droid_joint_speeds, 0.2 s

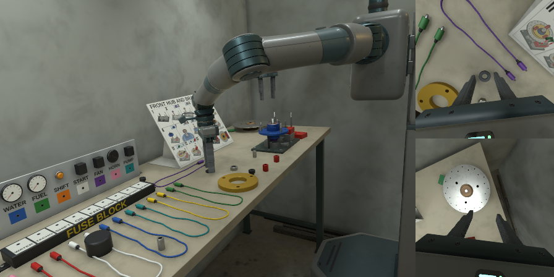R joints 106 47 -111 97 -80 80 77, 631 -310 184, 0 0 -100, -50 -86 0, 69. L joints 90 64 -112 101 -95 68 -97, 556 443 19, -1 0 -100, 71 -71 0, 54. Torso joints 706. Base. Camera -61 1304 394, 56 -79 -24, -82 -56 -9

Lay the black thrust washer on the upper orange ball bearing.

[0.00, 0.00, 0.00, 0.00, 0.00, 0.00, 0.00, 0.46, 0.04, -0.01, -0.09, -0.01, 0.01, -0.05, 0.00, 0.58, 0.000, 0.000, 0.000, 0.00]
